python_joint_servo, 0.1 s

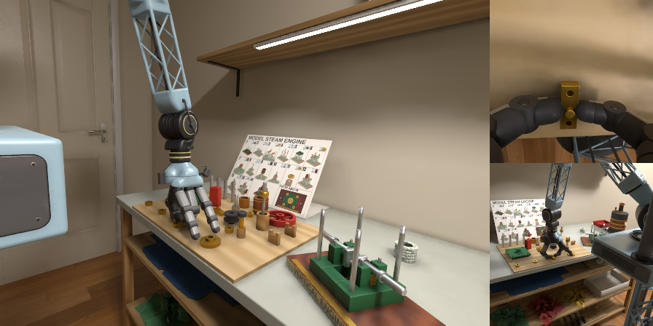R joints -41 42 -14 126 16 16 108, 501 213 818, -1 -10 -100, -7 -99 10, 11, tips 0 -20 158, 30 115 165, 0 14 159, -30 115 165. Torso joints 547. Camera 132 -349 1096, 73 66 -15, 68 -74 5
arm.servo_j([-0.709, 0.735, -0.242, 2.205, 0.287, 0.282, 1.883])
arm.gripper.move(0.011)
arm.move_thumb(0.000, -0.020, 0.158)
arm.move_index(0.030, 0.115, 0.165)
arm.move_middle(0.000, 0.014, 0.159)
arm.move_ring(-0.030, 0.115, 0.165)
torso.move(0.547)

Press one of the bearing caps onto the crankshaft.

arm.servo_j([-0.715, 0.723, -0.249, 2.208, 0.284, 0.292, 1.884])
arm.gripper.move(0.000)
arm.move_thumb(0.000, -0.001, 0.146)
arm.move_index(0.030, 0.107, 0.170)
arm.move_middle(0.000, -0.015, 0.140)
arm.move_ring(-0.030, 0.107, 0.170)
